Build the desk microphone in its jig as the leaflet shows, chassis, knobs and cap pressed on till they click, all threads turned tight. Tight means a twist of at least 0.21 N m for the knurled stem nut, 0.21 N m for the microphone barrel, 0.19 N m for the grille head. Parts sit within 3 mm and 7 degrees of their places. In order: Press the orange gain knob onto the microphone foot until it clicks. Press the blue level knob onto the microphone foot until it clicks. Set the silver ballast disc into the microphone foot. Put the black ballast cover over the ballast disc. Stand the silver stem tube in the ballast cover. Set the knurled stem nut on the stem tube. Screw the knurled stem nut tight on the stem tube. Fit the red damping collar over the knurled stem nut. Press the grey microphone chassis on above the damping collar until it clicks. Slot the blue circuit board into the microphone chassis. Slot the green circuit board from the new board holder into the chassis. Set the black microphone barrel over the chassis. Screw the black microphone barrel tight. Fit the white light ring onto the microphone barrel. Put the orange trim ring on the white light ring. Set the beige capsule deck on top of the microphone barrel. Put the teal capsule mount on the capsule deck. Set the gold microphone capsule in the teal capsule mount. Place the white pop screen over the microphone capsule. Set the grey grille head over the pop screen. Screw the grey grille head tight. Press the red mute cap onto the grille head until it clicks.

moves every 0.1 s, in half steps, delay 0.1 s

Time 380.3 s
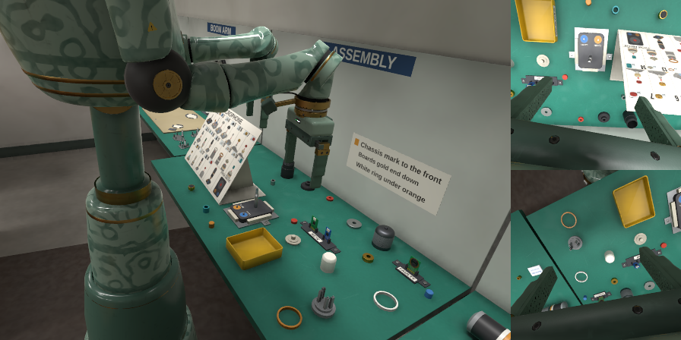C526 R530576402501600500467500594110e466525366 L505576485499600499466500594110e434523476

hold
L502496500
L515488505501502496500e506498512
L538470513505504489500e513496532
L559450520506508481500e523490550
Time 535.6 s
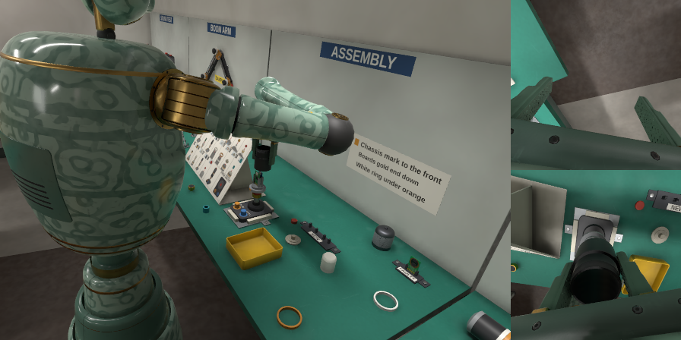C526 R512608483501600501584500446054e547560420 L377616562499600499401499510110e316553526

hold
R500500500
hold
hold
R498502501
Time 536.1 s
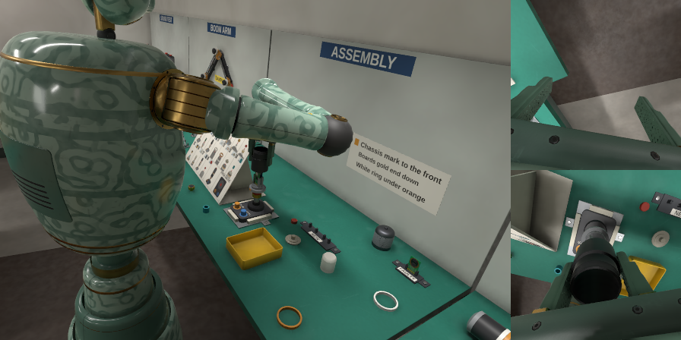C526 R512608483500600501586500449054e547560420 L377616562499600499401499510110e316553526

R498506501
R498508501
R500510500
R500510500502500499500
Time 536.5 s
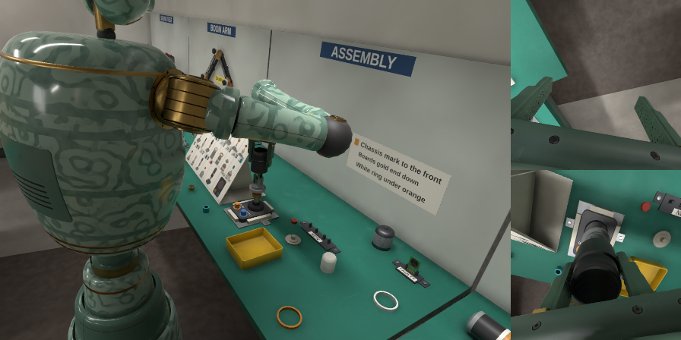C526 R511610484500600500586500449054e547561420 L377616562499600499401499510110e316553526

R500510500
R500510500
R499510498
R499510498
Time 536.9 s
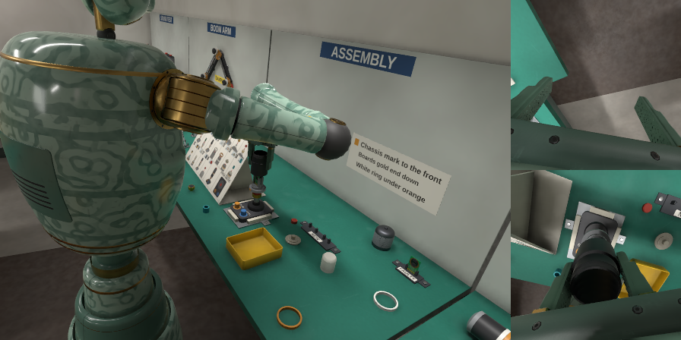C526 R512612484501600501586500449054e547563420 L377616562499600499401499510110e316553526

R500510500
R500510500
R499510498
R499510498
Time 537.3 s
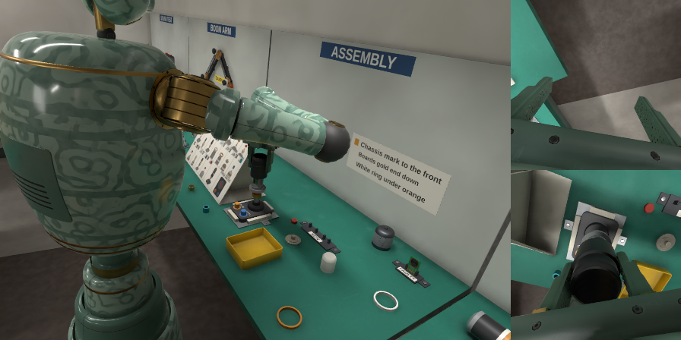C526 R512615484501600501586500449054e546564420 L377616562499600499401499510110e316553526

R500510500
R500510500
R500510500
R500510500
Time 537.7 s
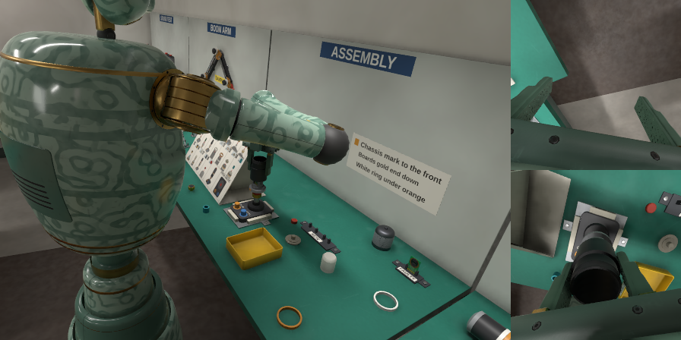C526 R512618484501600501586500449054e546566420 L377616562499600499401499510110e316553526

R499510498
R499510498
R502510499
R502510499
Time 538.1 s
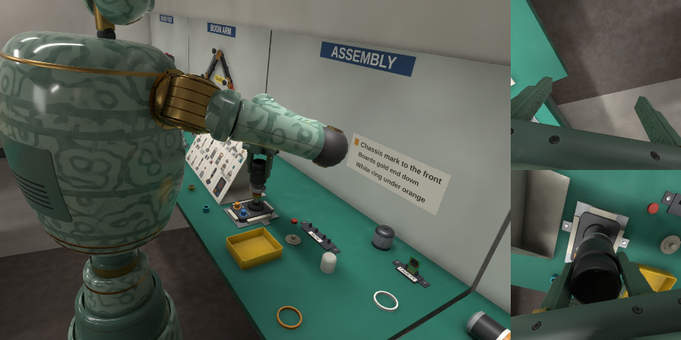C526 R512620484501600501586500449054e545567419 L377616562499600499401499510110e316553526

R499510498
R499508498
R500508500
R500510500
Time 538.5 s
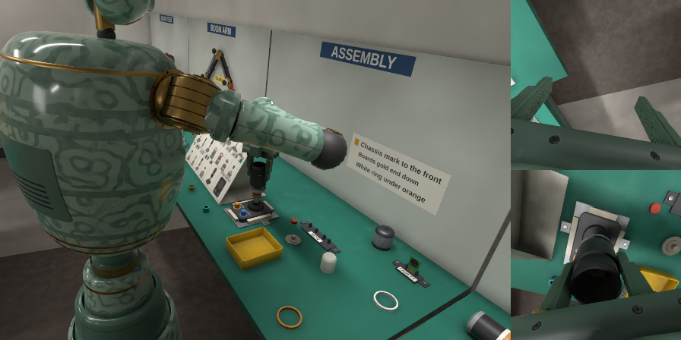C526 R512622484501600501586500449054e545569419 L377616562499600499401499510110e316553526

R499510498
R499506498
R500498500
hold
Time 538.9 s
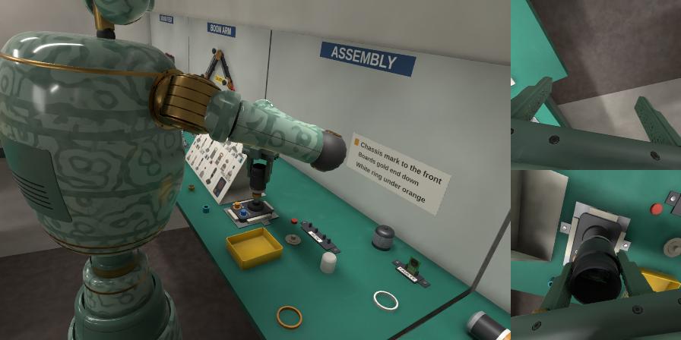C526 R512623484501600502586500449054e545569419 L377616562499600499401499510110e316553526

hold
hold
hold
hold
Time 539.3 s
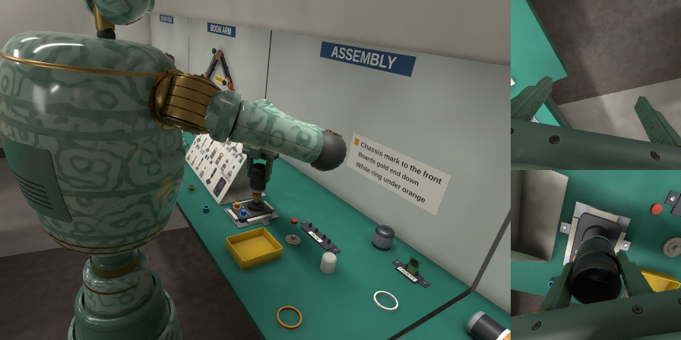C526 R512623484501600501586500449054e545569419 L377616562499600499401499510110e316553526

hold
R500498500500508500500
R500498500500522500500
R500498500498552501500
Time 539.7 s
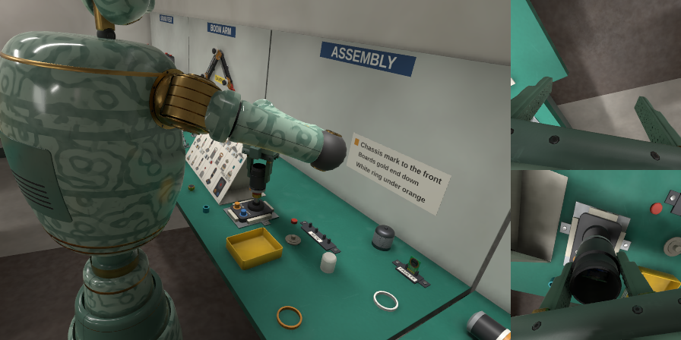C526 R512623484501600502584500445054e545569419 L377616562499600499401499510110e316553526

R500498500498582501500
R500498500500596500500
R500498500500600500500
R498498501501600502500
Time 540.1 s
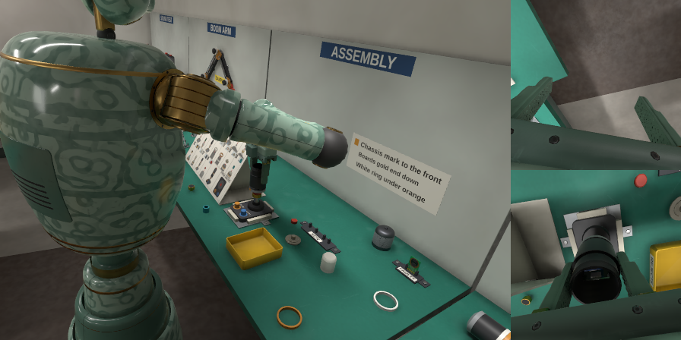C526 R512623484501600501527501404054e546566420 L377616562499600499401499510110e316553526

R498498501501598502500
R498498501501598502500
R498498501501600502500
R498498501501600502500
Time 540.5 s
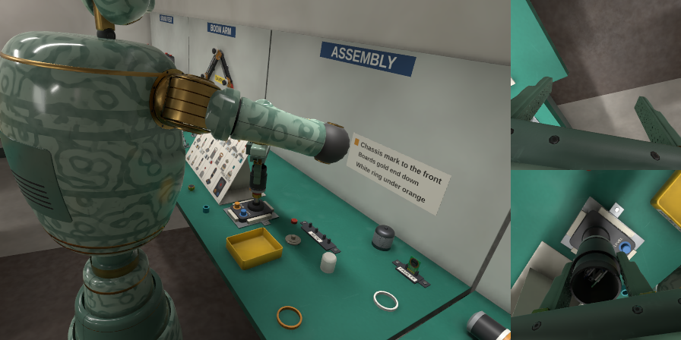C526 R512623484501600501463501407054e546564420 L378616562499600499401499510110e316553526

R498498501502600503500
R498498501502598503500
R498498501501598502500
R498498501503600500500
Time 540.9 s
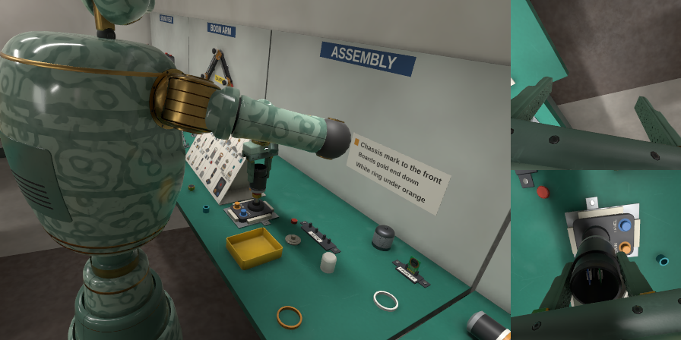C526 R512624483501600500406501466054e547561421 L377616562499600499401499510110e316553526

R500498503504600502500
R500498503503600500500
R500498503503598500500
R500498503504598499500
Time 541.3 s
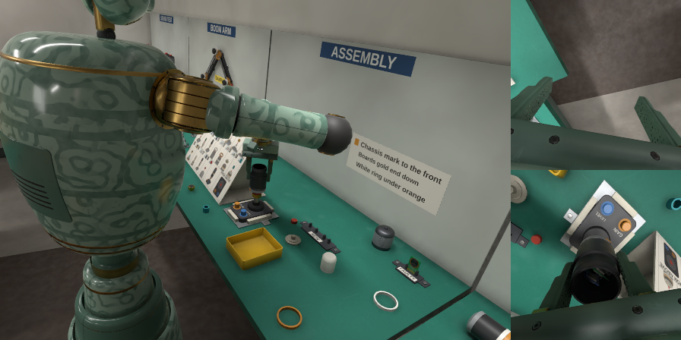C526 R512624484500600499405501532054e547559422 L377616562499600499401499510110e316553526

R498498501504600499500
R498498501504600499500
R500498500502596499500
R501498502502580499500
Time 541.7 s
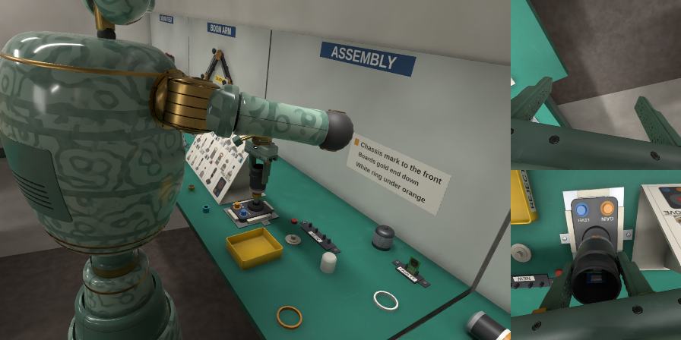C526 R512624484500600500460500592054e547557422 L378616562499600499401499510110e316553526

R500498500503560498500
R500498500503532498500
R501498502502510499500
hold
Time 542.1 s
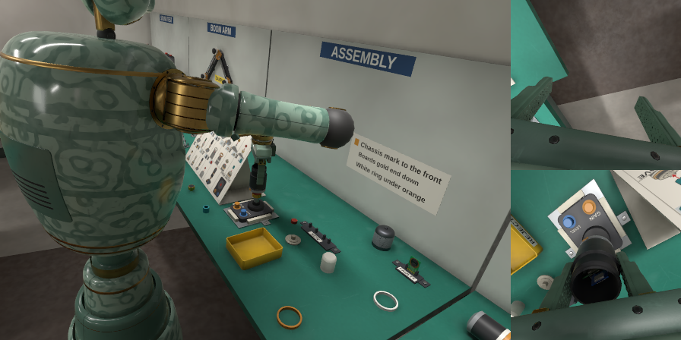C526 R512624484500600500487500599054e548556422 L377616562499600499401499510110e316553526

hold
hold
R500498500503492498512
R500498500502478499500
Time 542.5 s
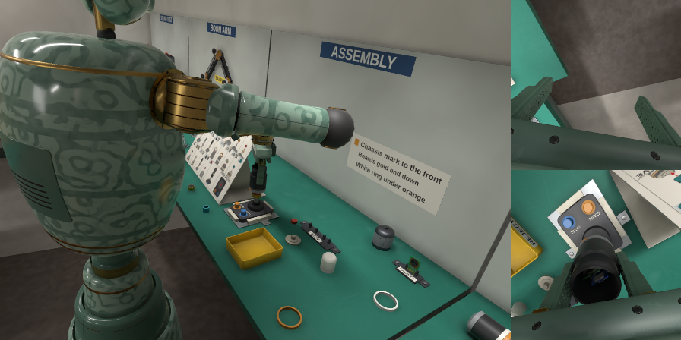C526 R512623484500600501485499599067e548556422 L377616562499600499401499510110e316553526

R499500498502444499500
R499500498502412499500
R499500498499396498500
R500498500499394498500
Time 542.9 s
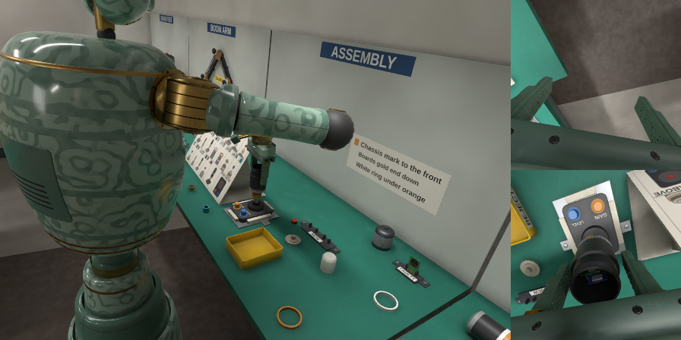C526 R512623484500600501441499581066e547558421 L377616562499600499401499510110e316553526

R500500500500394500500
R502500499500394500500
R500500497500394500500
R499500498500394500500e496518498
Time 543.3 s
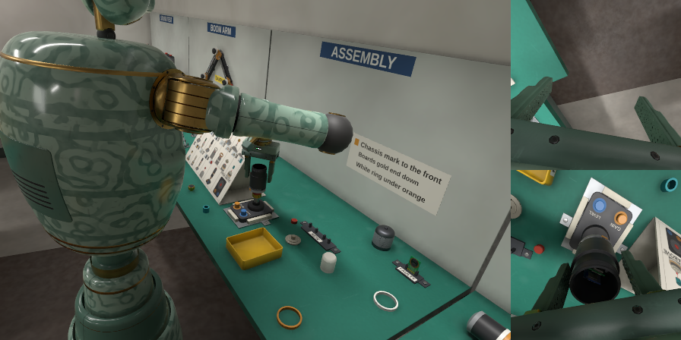C526 R512623484500600501400500503066e547560421 L377616562499600499401499510110e316553526

R500500500499394498500
R500500500499394498500
R500498500500394500500
R499498498500394500500
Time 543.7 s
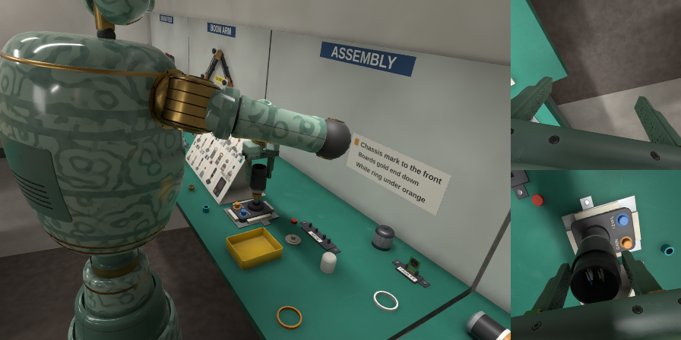C526 R512623484500600501429500430066e546563420 L377616562499600499401499510110e316553526

R499500498502394499500
R500500500502392499500
R500498500500394500500
R500500500500394500500
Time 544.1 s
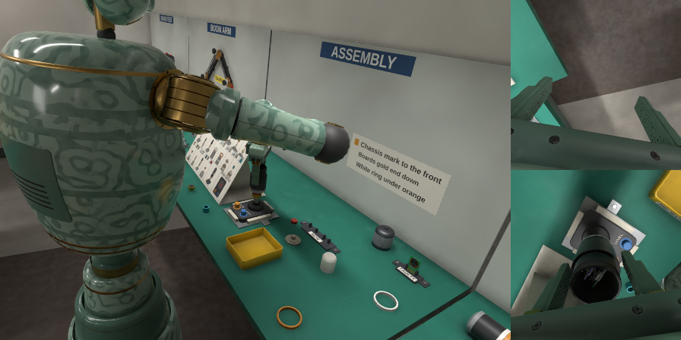C526 R512623484500600501492501400066e546565420 L377616562499600499401499510110e316553526

R500500500500394500500
R499500498500394500500
R499498498500394500500
R500498500502398499500
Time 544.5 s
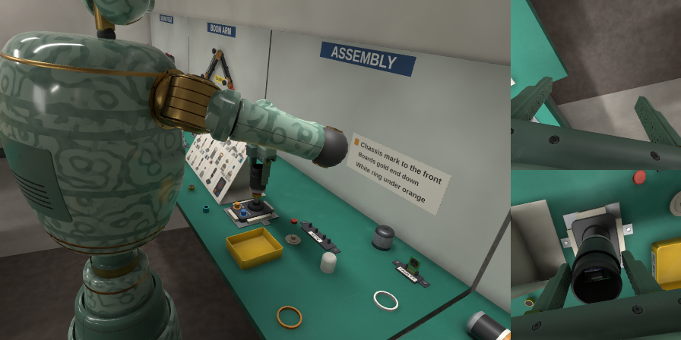C526 R511623484500600501574501432066e545568419 L377616562499600499401499510110e316553526

R500500500502416499500
R500500500500440500477
hold
R499500498500510500500
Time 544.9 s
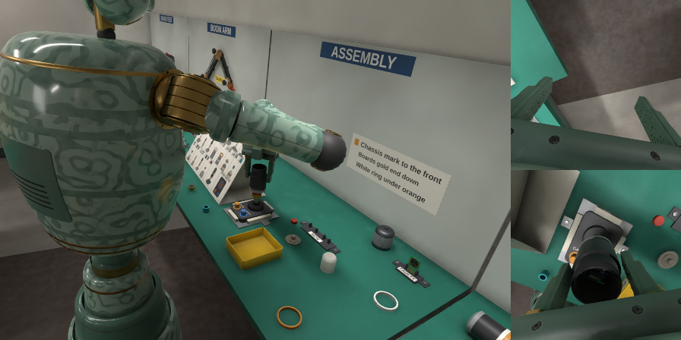C526 R512623484500600501596500472054e545569419 L377616562499600499401499510110e316553526

R499500498500554500500
R499500498500590500500
R499500498500604500500
R499500498498606501500
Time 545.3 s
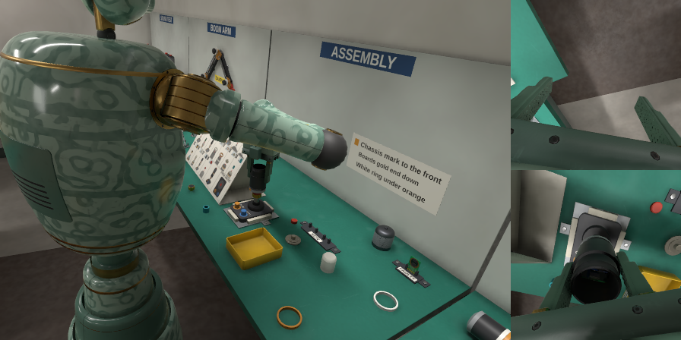C526 R512624484501600501565501424054e546567419 L378616562499600499401499510110e316553526

R499500498500606500500
R497500500500606500500
R497500500500606503500
R497500500501606502500
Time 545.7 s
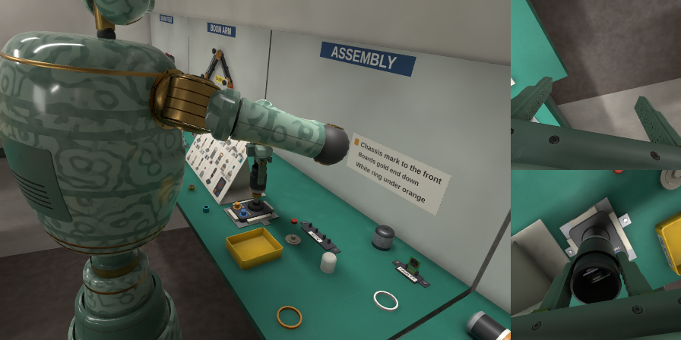C526 R512624484501600501490501400054e546564420 L378616562499600499401499510110e316553526

R497500500501606502500
R498500501501608502500
R498500501501608502500
R498500501501606502500e502498499
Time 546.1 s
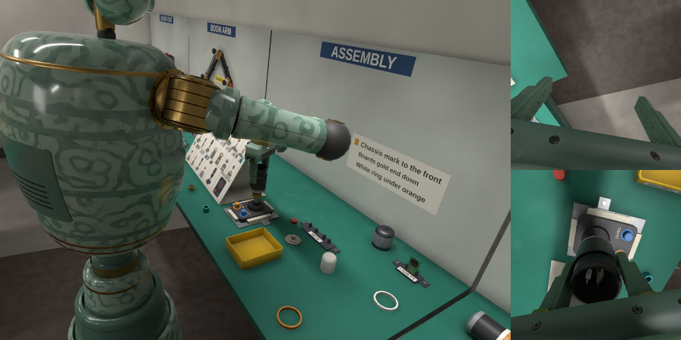C526 R512624484501600500427501431054e547562421 L378616562499600499401499510110e316553526

R498500501501606502500
R498500501503606500500
R498500501503606500500
R498500501503606500500
